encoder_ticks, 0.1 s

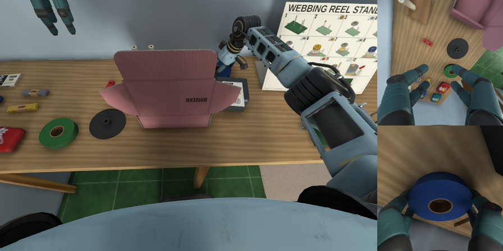R joints 72 21 -63 45 -110 74 69, 676 -195 821, 24 20 -95, -63 78 0, 103, tips 19 -59 131, 19 60 131, -19 62 131, -19 -60 132. L joints 121 28 -108 54 -74 111 -137, 559 275 1101, -6 16 -99, -94 -34 0, 43, tips 18 29 131, 19 -29 131, -19 -29 131, -19 29 131. Torso joints 621. Base. Camera 120 -5 1304, 49 -4 -87, -9 -100 0
2862,2291,1332,2556,799,2893,2836,103,19,-59,131,19,60,131,-19,62,131,-19,-60,132,3429,2362,820,2662,1211,3307,485,43,18,29,131,19,-29,131,-19,-29,131,-19,29,131,621,0,0,2048

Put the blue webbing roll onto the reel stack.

2872,2307,1335,2586,800,2913,2857,88,19,-34,134,19,22,134,-19,21,133,-19,-22,134,3428,2394,817,2727,1213,3294,545,42,19,30,131,19,-29,131,-19,-30,131,-19,30,131,621,0,0,2048
